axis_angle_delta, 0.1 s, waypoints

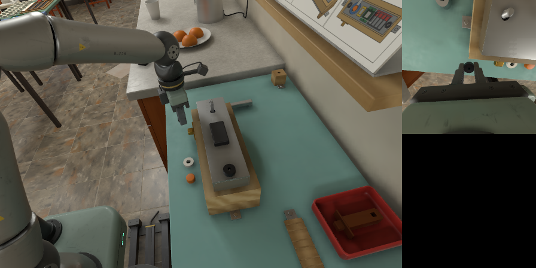R 373 369 59, 0 0 -100, 18 -98 0, 22. Camera 423 -174 524, 0 70 -71, 98 -13 -13

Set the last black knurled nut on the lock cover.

position: 0.0 0.0 2.9; rotation: 0.00 0.01 1.00 12.8; gripper: 0.0
